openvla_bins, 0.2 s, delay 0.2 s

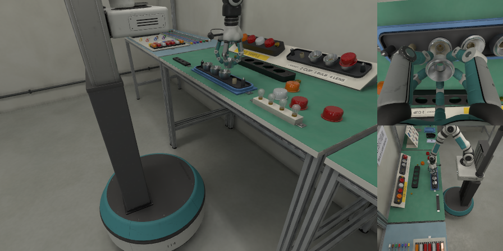R 187 -299 965, 5 84 54, 51 -49 71, 50, tips 0 -33 146, 31 -10 146, 19 27 147, -20 27 146, -31 -10 146. Base. Camera 1167, -6 -84 -53

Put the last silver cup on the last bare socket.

132 142 114 128 128 128 58 128 128 128 128 128 128 128 128 128 128 128 128 128 128 128 128 128 128
